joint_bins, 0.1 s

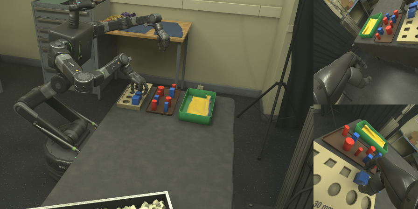R joints 85 41 -80 118 44 -86 76, 513 -119 71, 0 0 -100, 100 0 0, 51, tips 15 14 124, 24 80 125, 7 80 125, -10 40 66, -22 39 60. L joints 90 69 -64 95 95 -71 -12, 544 346 183, 0 0 -100, -81 59 0, 16, tips 15 -25 124, 16 -68 126, 6 -44 74, -10 -40 66, -21 -39 60. Torso joints 175. Base. Camera 964 -1642 932, -19 84 -51, 97 24 4

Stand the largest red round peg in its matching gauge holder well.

132 125 131 124 134 129 121 139 128 128 128 128 128 128 128 128 128 128 128 128 128 128 128 128 128 128 128 128 128 128 43 128 128 128 128 128 128 128 128 128 128 128 128 128 128 128 128 128 128 128
